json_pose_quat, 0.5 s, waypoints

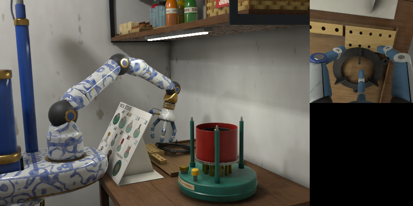R 548 178 81, -26 1 -96, 39 91 -10, 86, tips 0 -51 147, 44 25 147, -44 26 146. Base. Camera -107 -1376 500, 37 92 -14, 93 -38 -3
{"arm": {"position": [0.548, 0.178, 0.081], "rotation": [0.131, -0.206, -0.969, 0.025], "gripper": 0.086, "thumb": [0.000, -0.051, 0.147], "index": [0.044, 0.025, 0.147], "middle": [-0.044, 0.026, 0.146]}, "base": [0.000, 0.000, 0.000]}

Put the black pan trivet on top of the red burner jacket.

{"arm": {"position": [0.548, 0.178, 0.079], "rotation": [0.170, -0.266, -0.948, 0.043], "thumb": [0.000, -0.051, 0.146]}}
